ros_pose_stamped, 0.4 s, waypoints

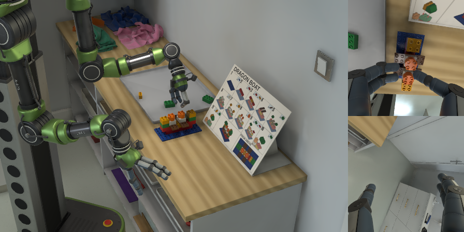R 560 -268 973, 75 -7 -66, 66 -5 75, 126, tips 0 -75 146, 12 74 147, -12 74 147. L 449 341 881, 4 -3 -100, 72 -69 5, 25, tips 0 21 129, 12 -20 130, -12 -21 131. Base. Camera 1057 -1452 2106, -28 78 -56, 94 33 0
right_pose: {position: {x: 0.5602, y: -0.2681, z: 0.9734}, orientation: {x: 0.670, y: 0.618, z: 0.276, w: 0.304}}
right_gripper: {position: 0.1261}
right_thumb: {thumb_x: 0.0000, thumb_y: -0.0749, thumb_z: 0.1456}
right_index: {index_x: 0.0115, index_y: 0.0737, index_z: 0.1467}
right_middle: {middle_x: -0.0115, middle_y: 0.0737, middle_z: 0.1467}
left_pose: {position: {x: 0.4491, y: 0.3409, z: 0.8809}, orientation: {x: 0.920, y: 0.390, z: 0.012, w: 0.022}}
left_gripper: {position: 0.0249}
left_thumb: {thumb_x: 0.0000, thumb_y: 0.0215, thumb_z: 0.1291}
left_index: {index_x: 0.0115, index_y: -0.0204, index_z: 0.1303}
left_middle: {middle_x: -0.0115, middle_y: -0.0207, middle_z: 0.1307}
base: {forward: 0.0000, left: 0.0000, turn_left: 0.000}

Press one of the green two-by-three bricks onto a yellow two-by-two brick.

right_pose: {position: {x: 0.5601, y: -0.2675, z: 0.9735}, orientation: {x: 0.670, y: 0.618, z: 0.276, w: 0.305}}
right_index: {index_x: 0.0115, index_y: 0.0736, index_z: 0.1468}
right_middle: {middle_x: -0.0115, middle_y: 0.0736, middle_z: 0.1467}
left_pose: {position: {x: 0.3596, y: 0.4835, z: 0.8547}, orientation: {x: 0.958, y: 0.288, z: 0.001, w: 0.003}}
left_gripper: {position: 0.0266}
left_thumb: {thumb_x: 0.0000, thumb_y: 0.0217, thumb_z: 0.1292}
left_index: {index_x: 0.0115, index_y: -0.0207, index_z: 0.1304}
left_middle: {middle_x: -0.0115, middle_y: -0.0211, middle_z: 0.1308}
